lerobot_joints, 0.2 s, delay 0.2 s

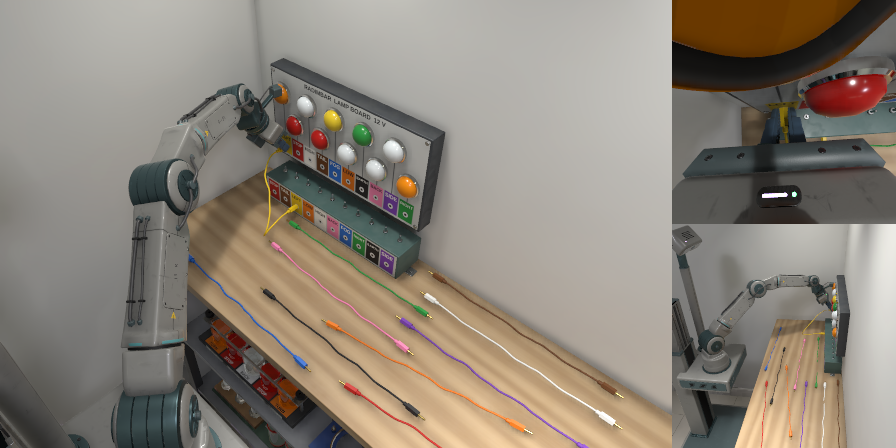R joints -49 50 -24 53 -3 51 39, 705 415 166, 58 1 -81, 1 -100 0, 11. Torso joints 454. Base. Camera -47 -486 960, 54 50 -68, 69 -72 1
{"j1.pos": -49.3, "j2.pos": 50.2, "j3.pos": -24.5, "j4.pos": 52.6, "j5.pos": -2.7, "j6.pos": 50.5, "j7.pos": 38.7, "grip.pos": 10, "t1.pos": 453.8, "forward.pos": 0.0, "left.pos": 0.0, "turn_left.pos": 0.0}

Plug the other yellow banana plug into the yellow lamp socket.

{"j1.pos": -49.3, "j2.pos": 50.1, "j3.pos": -24.4, "j4.pos": 52.7, "j5.pos": -2.7, "j6.pos": 50.6, "j7.pos": 38.6, "grip.pos": 24, "t1.pos": 453.9, "forward.pos": 0.0, "left.pos": 0.0, "turn_left.pos": 0.0}
